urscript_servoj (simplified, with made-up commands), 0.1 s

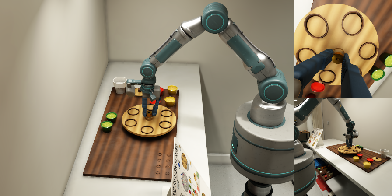R joints 3 37 102 2 38 76, 601 -21 952, 6 2 -100, 98 17 6, 28. Torso joints 230. Base. Camera 414 1546 2026, 10 -84 -53, -99 -11 0
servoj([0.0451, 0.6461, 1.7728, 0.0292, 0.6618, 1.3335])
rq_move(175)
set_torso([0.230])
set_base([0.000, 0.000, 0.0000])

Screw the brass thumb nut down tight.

servoj([0.0448, 0.6473, 1.7715, -0.0187, 0.6612, 1.8682])
rq_move(255)
set_base([0.000, 0.000, 0.0002])
